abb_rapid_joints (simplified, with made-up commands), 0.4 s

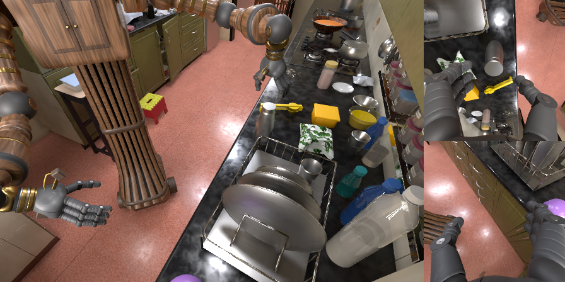R joints 37 -3 56 51 -96 -11, 632 -22 170, -9 79 -60, 96 23 15, 115, tips 0 -68 145, 23 65 147, 0 65 147, -23 65 147. L joints 9 70 91 -118 103 -152, 445 627 285, -7 13 -99, -88 -48 0, 79, tips 0 49 145, 23 -48 147, 0 -48 147, -23 -47 147. Torso joints 947. Camera 1033 182 721, -66 24 -71, 33 94 0
T_ROB_R: MoveAbsJ [36.9,-3.0,56.4,50.6,-96.0,-11.2], v10, fine, tool0;
T_ROB_R: g_MoveTo 115.4;
T_ROB_R: Set_thumb [0.0,-67.7,145.0];
T_ROB_R: Set_index [23.0,65.3,147.1];
T_ROB_R: Set_middle [0.0,65.4,146.7];
T_ROB_R: Set_ring [-23.0,65.2,146.5];
T_ROB_L: MoveAbsJ [9.0,69.7,90.8,-117.6,103.1,-152.0], v10, fine, tool0;
T_ROB_L: g_MoveTo 78.5;
T_ROB_L: Set_thumb [0.0,48.6,145.3];
T_ROB_L: Set_index [23.0,-47.6,146.5];
T_ROB_L: Set_middle [0.0,-47.6,146.8];
T_ROB_L: Set_ring [-23.0,-46.9,146.8];
Set_torso [947.5];

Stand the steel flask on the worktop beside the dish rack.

Stop;
